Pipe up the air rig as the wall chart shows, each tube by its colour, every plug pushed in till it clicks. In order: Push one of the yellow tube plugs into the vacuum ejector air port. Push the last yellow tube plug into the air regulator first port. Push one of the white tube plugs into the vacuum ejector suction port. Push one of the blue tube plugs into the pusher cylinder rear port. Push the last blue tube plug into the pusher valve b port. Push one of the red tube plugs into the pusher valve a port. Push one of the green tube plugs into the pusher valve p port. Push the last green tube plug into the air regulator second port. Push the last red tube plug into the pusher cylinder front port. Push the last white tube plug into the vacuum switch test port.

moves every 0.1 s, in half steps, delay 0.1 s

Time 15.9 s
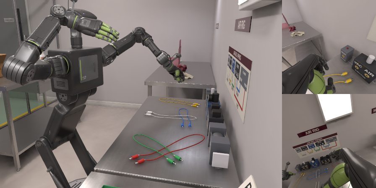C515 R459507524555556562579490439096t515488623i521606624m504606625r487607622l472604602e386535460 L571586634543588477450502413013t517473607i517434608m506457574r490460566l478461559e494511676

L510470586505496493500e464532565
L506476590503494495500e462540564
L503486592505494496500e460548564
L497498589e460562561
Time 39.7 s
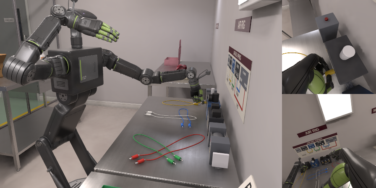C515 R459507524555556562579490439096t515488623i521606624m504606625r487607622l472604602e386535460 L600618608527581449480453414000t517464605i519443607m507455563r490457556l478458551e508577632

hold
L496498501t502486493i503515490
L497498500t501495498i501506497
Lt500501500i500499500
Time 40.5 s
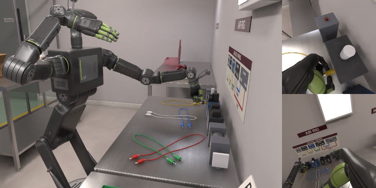C515 R459507524555556562579490439096t515488623i521606624m504606625r487607622l472604602e386535460 L600618608527581449480453414008t517469605i519438607m507455563r490457556l478458551e507577632

L490472516503502497500i499497500m500502507r500500505l501502506
L482464531510508494500m500500506r500501505l500501503
L474462546521514490500i500501501r500500503l500500503e487524553
L466468561528520484500m500499503r500500502l500500502e479534574
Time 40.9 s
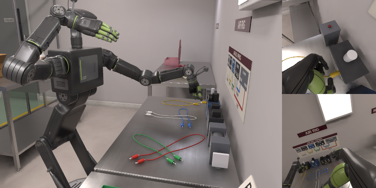C515 R459507524555556562579490439096t515488623i521606624m504606625r487607622l472604602e386535460 L597612613528584453474459413013t517473606i517433607m507457572r490459563l478460556e506580636

L459482569531522481500r500500502e465540585
L458498571531522478500e458538589
L462508567529522478500l501500501
L469522556524520482500r500501501
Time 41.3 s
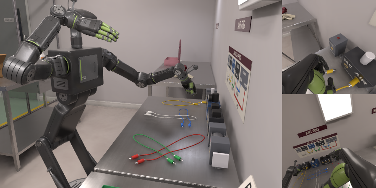C515 R459507524555556562579490439096t515488623i521606624m504606625r487607622l472604602e386535460 L589610628534588468456485412013t517473606i518434608m507457574r490459565l478460558e499588654

L475530545518516484500
L487532527509510489500l500501501
L495530512
L498518504
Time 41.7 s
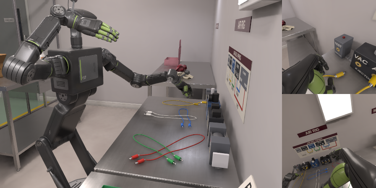C515 R459507524555556562579490439096t515488623i521606624m504606625r487607622l472604602e386535460 L585616636539588474446499416013t517473606i518434608m507457574r490460566l479461559e490593668

hold
hold
hold
L513510491502498499500
L528522481503496500500
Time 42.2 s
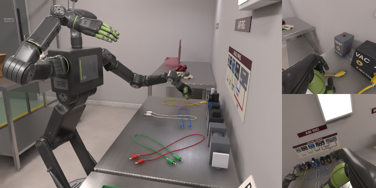C515 R459507524555556562579490439096t515488623i521606624m504606625r487607622l472604602e386535460 L586618636539588474446499416013t517473606i518434608m507457574r490460566l479461560e489593668

L533534477
L530540480500496500500
L518538487
L508526493
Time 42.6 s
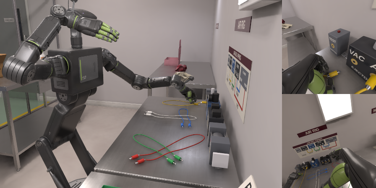C515 R459507524555556562579490439096t515488623i521606624m504606625r487607622l472604602e386535460 L592625632540589476448500415013t517473606i518434608m507457574r490460566l479461560e493594659

L502512499
hold
Li499499501m499500500
Li499498501
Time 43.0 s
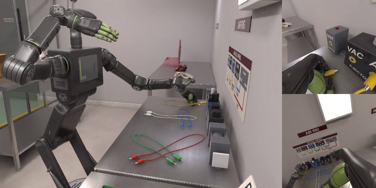C515 R458507524555556562579490439096t515488623i521606624m504606625r487607622l472604602e386535460 L594628631541588476449501414013t517473606i518434607m507457574r490460566l479461560e493595657

hold
L497506500
Lm500500501
hold
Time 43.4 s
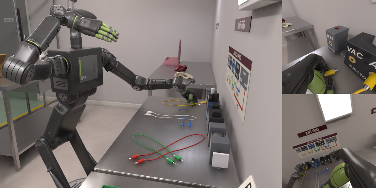C515 R459507524555556562579490439096t515488623i521606624m504606625r487607622l472604602e386535460 L594628631541588477449501414013t517473606i517434607m506457574r490460566l479461560e493595657

Lt500495500i500503501
Li500504501
hold
Lt500498500i500504500
